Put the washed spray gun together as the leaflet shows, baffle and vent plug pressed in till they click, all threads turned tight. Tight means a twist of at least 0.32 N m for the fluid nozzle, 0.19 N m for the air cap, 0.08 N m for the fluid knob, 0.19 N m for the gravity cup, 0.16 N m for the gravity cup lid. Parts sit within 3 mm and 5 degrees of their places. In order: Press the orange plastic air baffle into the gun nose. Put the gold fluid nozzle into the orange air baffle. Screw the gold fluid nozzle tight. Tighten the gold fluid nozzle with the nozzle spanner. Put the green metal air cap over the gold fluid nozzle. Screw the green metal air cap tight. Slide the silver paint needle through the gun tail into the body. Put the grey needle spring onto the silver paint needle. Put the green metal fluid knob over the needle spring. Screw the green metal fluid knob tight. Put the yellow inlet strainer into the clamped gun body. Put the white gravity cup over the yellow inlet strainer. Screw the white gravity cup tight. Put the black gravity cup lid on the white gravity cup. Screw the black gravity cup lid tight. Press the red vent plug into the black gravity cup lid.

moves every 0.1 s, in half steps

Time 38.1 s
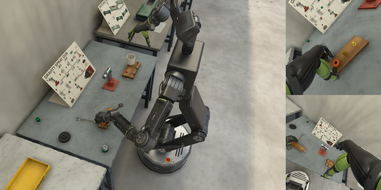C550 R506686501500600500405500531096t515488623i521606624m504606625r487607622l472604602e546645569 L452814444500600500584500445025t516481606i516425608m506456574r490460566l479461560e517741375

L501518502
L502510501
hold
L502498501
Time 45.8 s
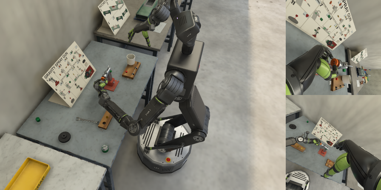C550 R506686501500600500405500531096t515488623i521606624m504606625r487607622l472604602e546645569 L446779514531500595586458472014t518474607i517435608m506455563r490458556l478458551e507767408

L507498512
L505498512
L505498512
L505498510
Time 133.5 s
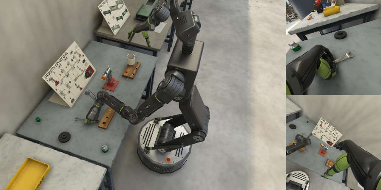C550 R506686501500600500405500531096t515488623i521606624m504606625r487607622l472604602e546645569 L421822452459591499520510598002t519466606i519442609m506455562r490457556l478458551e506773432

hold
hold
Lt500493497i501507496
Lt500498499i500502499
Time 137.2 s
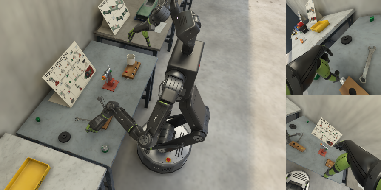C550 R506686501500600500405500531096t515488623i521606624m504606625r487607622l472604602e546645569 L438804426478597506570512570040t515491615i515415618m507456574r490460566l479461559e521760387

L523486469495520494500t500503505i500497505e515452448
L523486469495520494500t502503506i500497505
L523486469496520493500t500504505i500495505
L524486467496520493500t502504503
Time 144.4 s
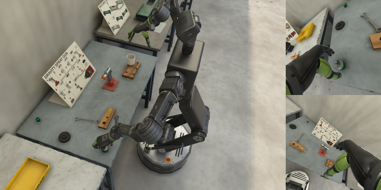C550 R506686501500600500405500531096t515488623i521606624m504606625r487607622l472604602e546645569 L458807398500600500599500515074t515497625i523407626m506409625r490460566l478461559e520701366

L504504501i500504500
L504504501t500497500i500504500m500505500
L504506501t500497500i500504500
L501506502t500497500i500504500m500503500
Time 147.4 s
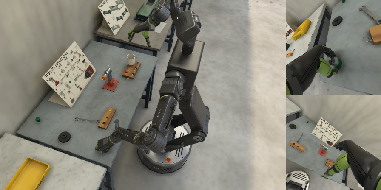C550 R506686501500600500405500531096t515488623i521606624m504606625r487607622l472604602e546645569 L459817398500600500599500515037t515480624i524427625m506428625r491460561l479461555e526718363

hold
Lr500499498l500500498
L502492501
L501486502
L501476504r499499499l500499499
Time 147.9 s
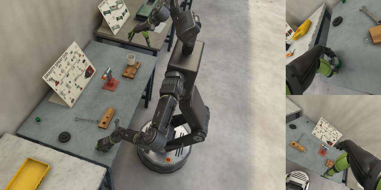C550 R506686501500600500405500531096t515488623i521606624m504606625r487607622l472604602e546645569 L459816398500600500599500515037t515480624i524427625m506428625r491459558l479460552e525716363

L500468506501500498500
L498464514504496495500
L494464527509492490500r500499499l500499499
L490468541515488486500
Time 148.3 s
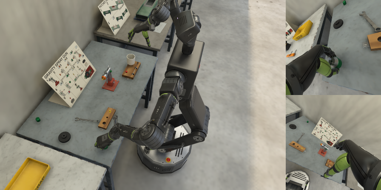C550 R506686501499600500405500531096t515488623i521606624m504606625r487607622l472604602e546645569 L458809401504600503598495517037t515480624i524427625m506428625r490458557l478459552e523710364

L487470552518486480500
L485474560519484476500
L485476564522484475500
L487476567522484475500
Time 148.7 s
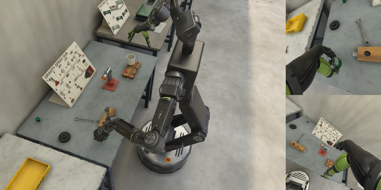C550 R506686501499600500405500531096t515488623i521606624m504606625r487607622l472604602e546645569 L455804414519596519593476527037t515480624i524427625m506428625r490458556l478459551e525726365

L485476564522484475500
L485478566522484475500
L485478566521482477500
L485478564521482477500
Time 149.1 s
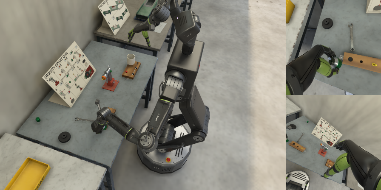C550 R506686501499600500405500531096t515488623i521606624m504606625r487607622l472604602e546645569 L452799429533587537583455532037t515480624i524427625m506428625r490458556l478459551e519741374

L485478564522484475500
L487478565522484475500
L487478565521484477500
L485478564521482477500
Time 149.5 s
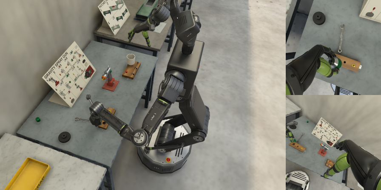C550 R506686501499600500405500531096t515488623i521606624m504606625r487607622l472604602e546645569 L450795442542574553570437533037t515480624i524427625m506428625r490458556l478459551e511749384

L487478565522482475500
L488480563522484475500
L488480563519484476500
L487478565519482476500
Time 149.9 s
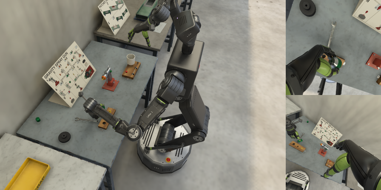C550 R506686501499600500405500531096t515488623i521606624m504606625r487607622l472604602e546645569 L447790457546556568553420530037t515480624i524427625m506428625r490458556l478459551e503754395

L487478567521482477500
L489480566522484475500
L489480566522484475500
L489480566521482477500
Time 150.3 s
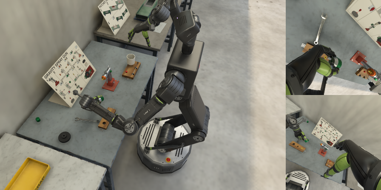C550 R506686501499600500405500531096t515488623i521606624m504606625r487607622l472604602e546645569 L444785473545533583530407521037t515480624i524427625m506428625r490458556l478459551e498757405

L489480566521482477500
L489478566521482477500
L491480566521482477500
L496482565519486478500
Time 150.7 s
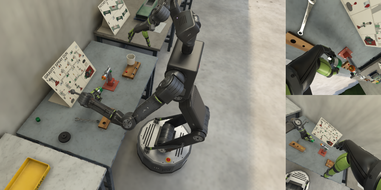C550 R506686501500600500405500531096t515488623i521606624m504606625r487607622l472604602e546645569 L441780488537512592511401508037t515480624i524427625m506428625r490458556l478459551e496759415

L499486560515488484500
L501488552509492490500
L507492542506494493500
L509496528
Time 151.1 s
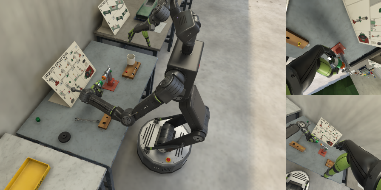C550 R506686501500600500405500531096t515488623i521606624m504606625r487607622l472604602e546645569 L441778500532501595501400501037t515480624i524427625m506428625r490458556l478459551e495761422

L508498517
hold
hold
Lt502480495i498512497r500499499
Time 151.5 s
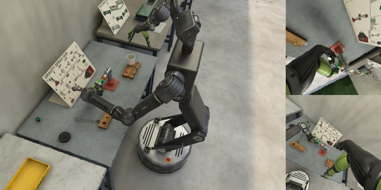C550 R506686501499600500405500531096t515488623i521606624m504606625r487607622l472604602e546645569 L441778502531500595500400500037t515480624i524427625m506428625r490458556l478459551e495762423

hold
hold
hold
L504498501
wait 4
L505498504
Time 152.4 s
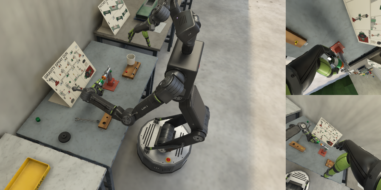C550 R506686501500600500405500531096t515488623i521606624m504606625r487607622l472604602e546645569 L441778502531500595500400500037t515480624i523427625m506428625r490457556l478459551e496762423

L506498508
L507498510
L507498510
L507500510
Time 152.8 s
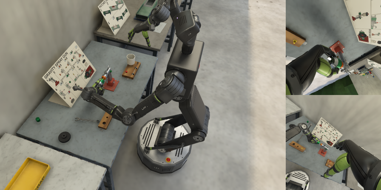C550 R506686501500600500405500531096t515488623i521606624m504606625r487607622l472604602e546645569 L442778504531500595500400500037t515480624i523427625m506428625r490457556l478459551e496763424

L507500510
L507498510
L507498512
L507498512
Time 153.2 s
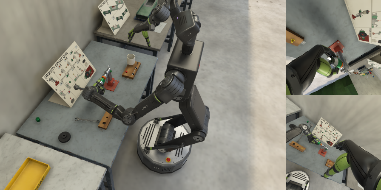C550 R506686501500600500405500531096t515488623i521606624m504606625r487607622l472604602e546645569 L443778505531500595500400500037t515480624i523427625m506428625r490457556l478459551e496763425

L507498510
L505498510
L505498510
L505498512
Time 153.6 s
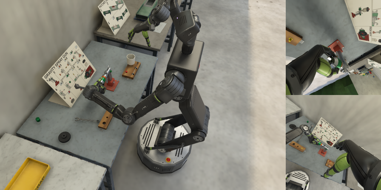C550 R506686501500600500405500531096t515488623i521606624m504606625r487607622l472604602e546645569 L444779508531500595500400500037t515480624i523427625m506428625r490457556l478459551e497764426

L505498512
L505498510
L505496510
L507496510
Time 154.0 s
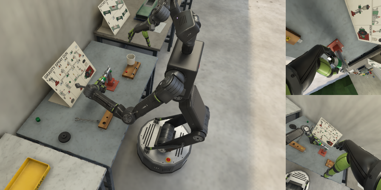C550 R506686501500600500405500531096t515488623i521606624m504606625r487607622l472604602e546645569 L445779510531500595500400500037t515480624i523427625m506428625r490457556l478459551e497764427

L507496512
L505498512
L505498512
L505498510
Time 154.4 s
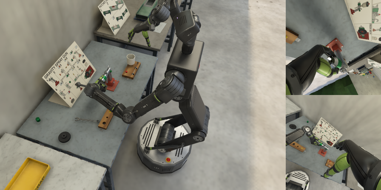C550 R506686501500600500405500531096t515488623i521606624m504606625r487607622l472604602e546645569 L446779512531500595500400500037t515480624i523427625m506428625r490457556l478459551e497764428

L505498510
L505498510
L507496512
L502498501
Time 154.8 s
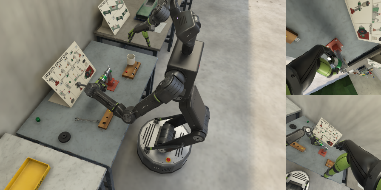C550 R506686500500600500405500531096t515488623i521606624m504606625r487607622l472604602e546645569 L446779513531500595500400500037t515480624i523428625m506429625r490457556l478459551e497764429

hold
hold
hold
hold
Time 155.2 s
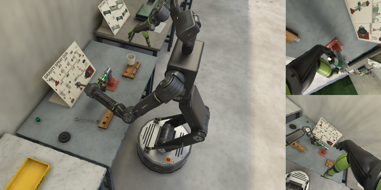C550 R506686501499600500405500531096t515488623i521606624m504606625r487607622l472604602e546645569 L446779513531500595500400500037t515480624i523428625m506429625r490457556l478459551e497764429

hold
L503498503507500521500
L505498506517502557500
L506496508526502583500
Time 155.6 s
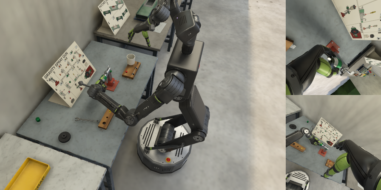C550 R506686501500600500405500531096t515488623i521606624m504606625r487607622l472604602e546645569 L446779513532501595527404492037t515480624i523428625m506429625r490457556l478459551e500767426

L508496509530500592500
L507496510529500594500
L507496510529500594500
L508496509530500592500
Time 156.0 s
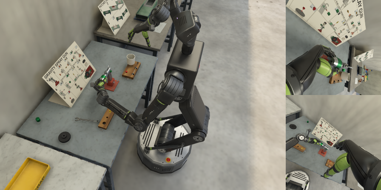C550 R506686501500600500405500531096t515488623i521606624m504606625r487607622l472604602e546645569 L446779513532501595580446474037t516480624i523427625m506429625r490457556l478459551e515776423

L508496509522500569500t500480496i499511498m500508498
L508498509511500532500
L508498509504500509500
hold
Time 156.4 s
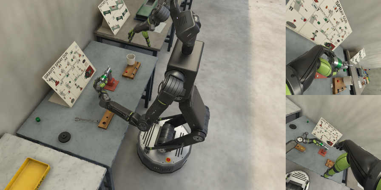C550 R506686501500600500405500531096t515488623i521606624m504606625r487607622l472604602e546645569 L446779513531501595590468471037t515480624i523427625m506428625r490457556l478459551e520780425

L502498501
hold
L503498503
hold
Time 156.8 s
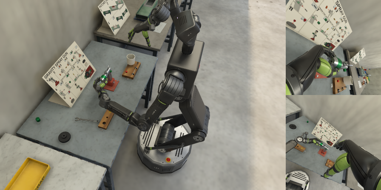C550 R506686501499600500405500531096t515488623i521606624m504606625r487607622l472604602e546645569 L445779513531501595590468471037t515480624i523427625m506428625r490457556l478459551e520779425

hold
L502498501
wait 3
Lt500487498i499507499m500506499
Lt500497500i500502500m500501500
Lt500501500i500499500m500499500
Lt500503500i500496500m500496500
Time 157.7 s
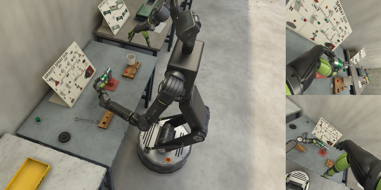C550 R506686501500600500405500531096t515488623i521606624m504606625r487607622l472604602e546645569 L445779513531501595590468470039t515482625i523426625m506428625r490457556l478459551e520779425

Lt500506500i500493500m500493500r500500501l500500501
Lt500506500m500493500r500502504l500501503
Lt500503500r500501504l501503504
Lr500502506l501502505
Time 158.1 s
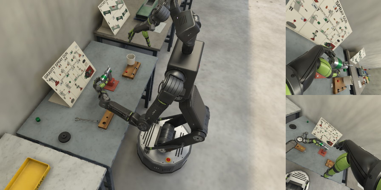C550 R506686501500600500405500531096t515488623i521606624m504606625r487607622l472604602e546645569 L445779513531501595590468470052t515487625i523420625m506420625r490459559l478460554e520779425

L503498503499500496500t500503500i500497500m500497500
L504498507495500482500r500500504
L502506509490500470500t500502500r500500502l500500502
L491534508489500466500m500499500r500500502
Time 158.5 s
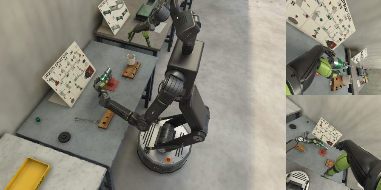C550 R506686501499600500405500531096t515488623i521606624m504606625r487607622l472604602e546645569 L446780514531500595585456472057t515490625i523417625m506417625r490459564l479461557e518778424

L481556509489500466500r500500502l500500502
L472552511489500466500
L465532513489500468500t501494500
L463506512489498468500t504492500
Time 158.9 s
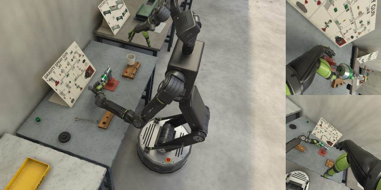C550 R506686501499600500405499531096t515488623i521606624m504606625r487607622l472604602e546645569 L442790515532500595573436475063t509496624i523417625m506417625r490459566l478461559e511775429

L468480511487498465500t509492501
L483456510489500466500t513496501
L505442506489500466500t514504501
L534444499489500466500t512513501
